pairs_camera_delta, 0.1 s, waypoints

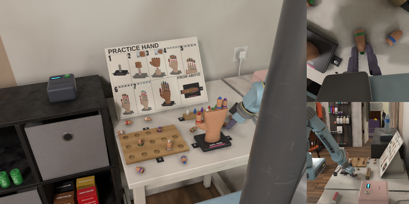R 294 92 984, -38 62 69, 54 -45 71, 17. Base. Camera 608, -3 -86 -51

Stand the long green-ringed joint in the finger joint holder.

position x=+0 y=-1 z=-1 rotation rx=+0.3 ry=-0.6 rz=+0.1 grip=-7 | base forward=+0 left=+1 turn_left=+0.0
